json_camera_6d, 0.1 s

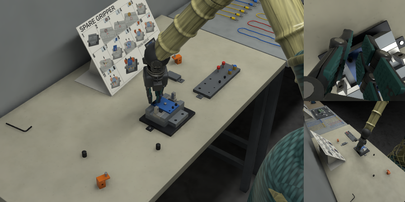R 7 -21 1745, -5 56 83, 99 -10 13, 17. Base. Camera 1164, 0 -78 -63
{"arm": {"position": [0.007, -0.021, 1.745], "rotation": [-0.154, -0.820, 0.551, 0.987, -0.101, 0.125], "gripper": 0.017}, "base": [0.000, 0.000, 0.000]}

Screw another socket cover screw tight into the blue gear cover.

{"arm": {"position": [0.004, -0.020, 1.746], "rotation": [-0.285, -0.801, 0.526, 0.954, -0.187, 0.233], "gripper": 0.001}, "base": [0.000, 0.000, 0.000]}
